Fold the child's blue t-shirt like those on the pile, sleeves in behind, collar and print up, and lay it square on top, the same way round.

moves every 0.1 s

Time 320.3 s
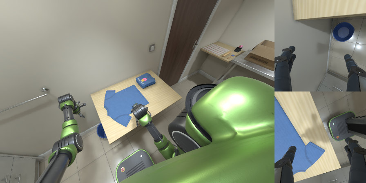C551 R497684329500600500524500403126t500426646i512573647m488573647e555656250 L364697351476588542543548424126t500574646i512427647m488427647e413634266

R500501498t500503500i500497500m500497500 L514499500502509501500t500497500i500503500m500503500
R499501498t500507502i500495502m500495502 L516500499502511501500t500493503i500505502m500505502
R499501497t500501499i500498499m500498499 L518499499503512502500t500498499i500502499m500502499
R499501497500499500500t500504501i500496501m500496501 L519500499503513502500t500494501i500505501m500505501
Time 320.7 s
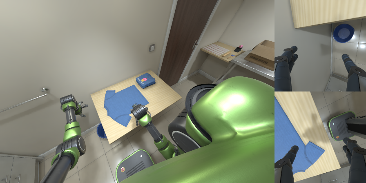C551 R497685329500600500524500403121t500431647i512568648m488568648e555656250 L369697351480586547533551420119t500568647i512432647m488432647e416638264

R499501497t500515504i500488503m500488503 L521499498503514502500t500501498i500500499m500500499
R498501497t500502499i500499499m500499499 L522499498503515502500t500496501i500503501m500503501
R498501498500499500500t500504501i500497501m500497501 L523499496503515502500t500486503i500511502m500511502
R498501498t500493497i500504498m500504498 L524499495503516502500t500499500i500499500m500499500
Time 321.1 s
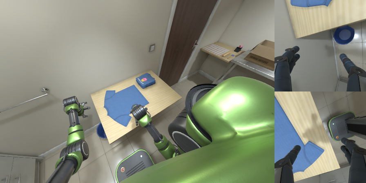C551 R496685328500600500525500403109t500437648i512564649m488564649e556656250 L376697351487584553518554418104t500560648i512439649m488439649e420642259

R498501498500499500500t500499499i500501499m500501499 L525498494503517503500t500494501i500504501m500504501
R498501497t500510501i500492501m500492501 L527498493502517503500t500505497i500497498m500497498
R498501497500499500500t500501499i500498499m500499499 L528498492502518503500t500502498i500500498m500500498
R498501496t500499499i500501499m500501499 L528498491502518503500t500502498i500500498m500500498
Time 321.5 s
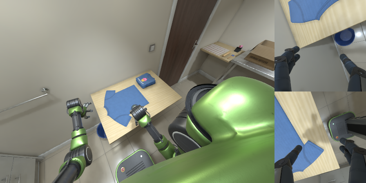C551 R496686328500600500526500403104t500439647i512560648m488561648e556656250 L385697349495582557499557418108t500563646i512437647m488437647e424646254

R498502497500499500500t500509500i500493500m500493500 L529498489503519503500t500501499i500499499m500499499
R498502497500499500500t500501499i500498499m500498499 L529498488503520503500t500492501i500505501m500505501
R498502497i500502499m500501499 L530497486502520504500t500498500i500503500m500503500
R498501496500499500500t500504500i500497500m500497500 L530497485502521504500t500493501i500506501m500506501
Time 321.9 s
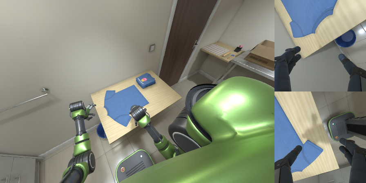C551 R495686327500600500527500404101t500441646i512560647m488559647e556656250 L395696345505581559479558422101t500559646i512441647m488441647e429650248

R497501496500499500500t500500499i500499499m500499499 L531498483502521504500t500500499i500501499m500501499
R497501497500498500500t500505500i500495500m500495500 L530498481502521504500t500495500i500503500m500503500
R497502497t500499499i500499500m500499500 L530498479501521505500t500485500i500511501m500511501
R497502497t500506500i500495500m500495500 L530498478501522505500t500499500i500501500m500501500
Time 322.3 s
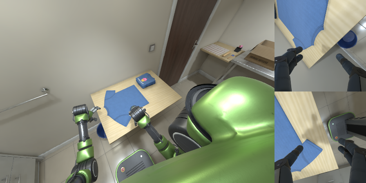C551 R494687326500600500529500404094t500445646i512556647m488556647e557656250 L405695339515580558457558431084t500549646i512448648m488448648e434654240

R497502496500499500500t500500499i500499500m500499500 L530499476501522505500t500495500i500506500m500506500
R497502496t500506500i500495500m500495500 L529499475501523505500t500505499i500499499m500499499
R498502496500499500500t500499500i500499500m500499500 L528499473501523505500i500500499m500500499
R498502497t500505500i500496500m500496500 L527499472501523506500t500502499
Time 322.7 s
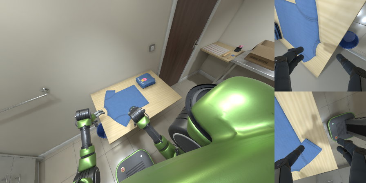C551 R493688325500600500530499405087t500448646i512552647m488552647e557656251 L415695331525581553438556445087t500552646i512448647m488448647e438657232

R498502497500498500500t500499500i500499500m500499500 L527500471500523506500i500501500m500501500
R497501497t500505500i500497500m500497500 L526501470500523507500t500498500i500503500m500503500
R497501496t500500499i500499500 L524501469500522507500t500495500i500504500m500504500
R497502496500499501500t500506500i500496500m500496500 L523501468500522507500t500497500
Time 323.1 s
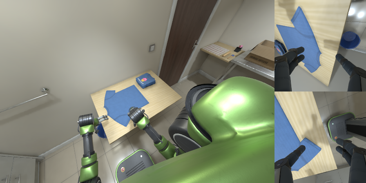C551 R492689324500600500531499405081t500451645i512550647m488549647e557656251 L423696321531583546421550463082t500549645i512451647m488451647e442659222

R497502496t500501500i500498500m500498500 L521501467500522507500t500494500i500504500m500504500
R497502496500499500500t500506500i500496500m500496500 L519501466499523507500t500489500i500509500m500509500
R497502497t500499500i500498500m500498500 L518502466499523507500t500497500i500502500m500502500
R497502497500498500500t500505500i500497500m500497500 L517502466499522508500i500501500m500501500
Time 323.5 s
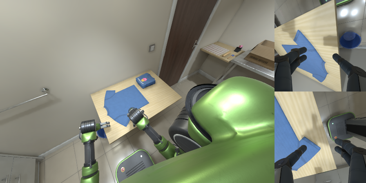C551 R490690324500600499532499405075t500454646i512546647m488546647e558656251 L430696310535586537411543485070t500543645i512456647m488456647e445659212

R497502497t500499500 L515502466499522508500
R497501496t500505500i500497500m500497500 L514502465499521508500t500501500i500502500m500502500
R498501496501499500500t500501500 L512502465499521508500
R498502497t500506500i500496500m500496500 L510502466498521509500t500498500i500503500m500503500
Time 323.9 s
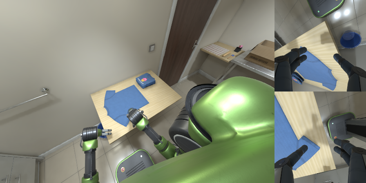C551 R489690323500600500534500406069t500458646i512544647m488543647e558656251 L434697299534590527406534507070t500544645i512457647m488457647e447659201

R498502497500499500500t500501500m500497500 L508501467498521509500t500494500i500504500m500504500
R497502497500499500500t500506500i500496500m500496500 L507501468498520509500t500497500
R497501497t500499500m500498500 L506501469499519509500t500495500i500505500m500505500
R497501497500499500500t500505499i500497499m500497499 L505501469499519509500t500489498i500509499m500509499
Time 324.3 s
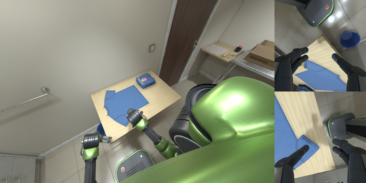C551 R488691322500600500535500406062t500461646i512540647m488540647e559656252 L436698288530594518407524528060t500539645i512462647m488462647e447657191

R498501497t500499500i500498500m500498500 L503501470498518509500t500497500i500502500m500502500
R498502497500499500500t500501500i500497500m500497500 L502500471498518509500t500493499i500506499m500506499
R498502497500499500500t500503500i500497500m500497500 L501500473498517509500t500503501i500499500m500499500
R498502497t500503500i500497500m500497500 L500499474498517508500t500502501i500500501m500500501
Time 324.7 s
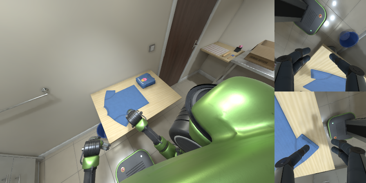C551 R488692321500600500536500407056t500464645i512536647m488536647e559656252 L437698279523597510413515546051t500534645i512466646m488466646e447654181

R498502497500499500500t500505500i500496500m500496500 L499499475498516508500i500499501m500499501
Rt500511498i500491499m500491499 L498498477499515508500t500500501
R498501498500499500500t500503500i500498500m500498500 L498498478499515508500t500495499i500503499m500503499
R498501498500499500500t500507499i500494499m500494499 L497498479499514508500t500496500i500504500m500504500
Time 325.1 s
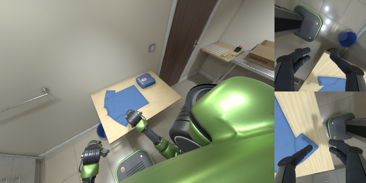C551 R487692321500600500537500407043t500471645i512531646m488531646e559656252 L436697271515599505421509561050t500533645i512467646m488467646e447651173

R498501498t500497501i500500501m500500501 L497498481498513508500t500492498i500506499m500506499
R498501498500499500500t500499501 L496497482498512508500t500498500i500503500m500503500
R498501498t500497501i500500501m500500501 L496497484499512508500t500496500i500503500m500503500
R499501498500499500500t500500501 L496496485499511507500t500492498i500506499m500506499
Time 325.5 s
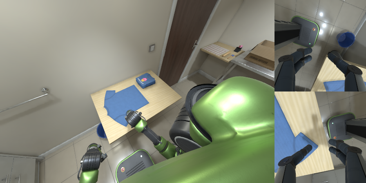C551 R486693320500600500538500407044t500470646i512530647m488530647e559656253 L434697265506600502430503572040t500528645i512471646m488471646e446648167

R499501498t500504499i500496499m500496499 L496496486499510507500t500499500i500501500m500501500
Rt500501500i500499500m500499500 L497496488499509506500t500503501i500500501m500500501
Ri500499500m500499500 L498498492i500499501m500499501
Rt500499500
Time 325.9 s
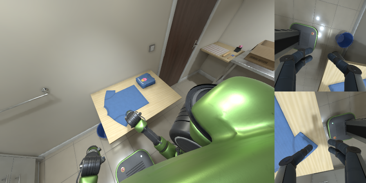C551 R486693320501600500538500408040t500471646i512528647m488528647e559656253 L433696262500600500437500578040t500529645i512472647m488472647e445645162

hold
R500500500
hold
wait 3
B503495500
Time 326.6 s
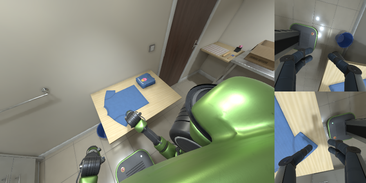C551 R486693320501600500538500408040t500471645i512528647m488528647e559656253 L433696262500600500437500578040t500529646i512472647m488472647e445645162

B508486500
B515475500
B521466500
B526458499
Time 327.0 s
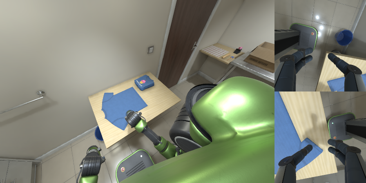C551 R487693321501600500538500407040t500471645i512528647m488528647e559656252 L434696263500600501437500578040t500529646i512472647m488472647e444645162

B529452499
L500500501 B532447499
B534444500
B535443500
